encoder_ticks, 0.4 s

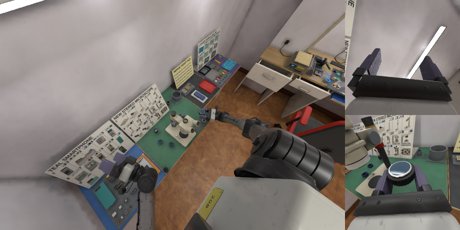R joints -8 42 -18 41 -1 70 -143, 326 -531 143, 87 48 -7, 48 -88 -1, 51. L joints -1 8 -46 121 96 65 -3, 425 89 457, 94 31 16, -25 28 93, 94. Torso joints 604. Base. Camera 203 -47 971, 31 -34 -89, -74 -68 0
1956,2529,1838,2515,2032,2848,422,51,2034,2140,1528,3424,3146,2786,2017,94,604,0,0,2048

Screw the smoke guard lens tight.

1892,2412,1876,2622,2062,2727,290,37,2034,2140,1528,3424,3145,2786,2017,94,604,0,0,2048
